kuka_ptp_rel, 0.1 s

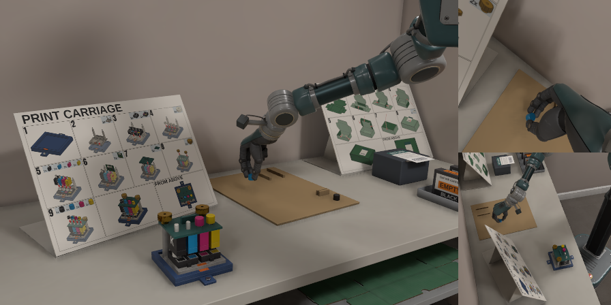R joints 20 55 -43 79 20 -48 70, 529 -435 55, 1 -1 -100, 82 -57 1, 9, tips 15 34 124, 24 59 125, 7 58 125, -10 40 60, -21 40 54. Torso joints 911. Base. Camera 53 692 445, 42 -87 -26, -90 -44 1

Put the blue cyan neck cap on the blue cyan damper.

PTP_REL {A1 -0.30, A2 -0.44, A3 -0.33, A4 3.67, A5 -1.62, A6 -3.50, A7 2.11}
GRIP(0.0)
SET_little({little_x -0.3, little_y 0.8, little_z -1.1})
